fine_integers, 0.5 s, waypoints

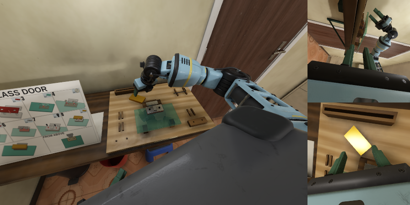R 585 -171 964, 40 18 -90, 19 -98 -11, 66. L 268 45 886, 64 -77 0, 0 1 100, 24. Base. Head -27 48. Camera 157 -36 1365, 60 -30 -74, -45 -89 0
58533,-17134,96396,-29180,-2388,-6321,6560,26833,4466,88623,14947,5478,5355,2384,0,0,0,-4702,8361

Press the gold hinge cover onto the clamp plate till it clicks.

61859,-15570,95590,-27311,-8836,-7542,6560,26852,4469,88612,14949,5479,5352,2384,-2,2,1,-4682,8360
